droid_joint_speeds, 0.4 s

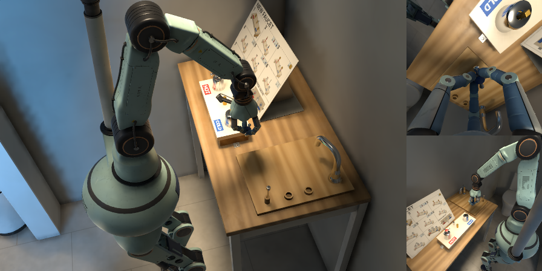R joints 0 5 129 2 37 -14, 347 3 151, 3 2 -100, 98 21 3, 12, tips 0 -5 145, 17 8 146, -16 9 146. Torso joints 292. Base. Camera 14 -988 1323, 12 65 -75, 96 -28 -9

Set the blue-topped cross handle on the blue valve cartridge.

[-0.62, -0.16, 0.00, -0.09, 0.08, -0.27, 1.00, 0.000, 0.000, 0.000, -0.003, -0.001, -0.001, 0.003, 0.000, -0.001, 0.000, 0.000, 0.000, 0.000]
